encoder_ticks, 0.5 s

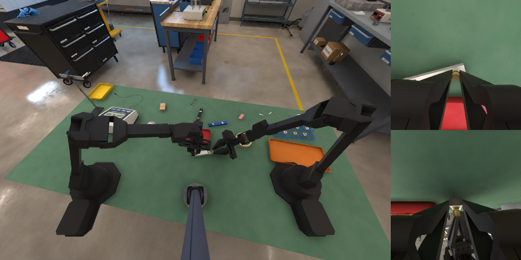R joints 47 16 137 107 42 -149, 224 -101 867, -12 82 -57, -99 -15 -1, 19. L joints 72 33 80 0 68 62, 208 4 880, 0 1 -100, 18 98 1, 11. Head 0 55. Camera -88 0 1508, 57 0 -82, 0 -100 0
2583,2233,3604,3270,2531,355,19,2872,2421,2953,2045,2821,2757,11,2048,2674

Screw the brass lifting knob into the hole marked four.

2584,2233,3604,3270,2531,355,9,2873,2421,2953,2045,2821,2030,6,2048,2674
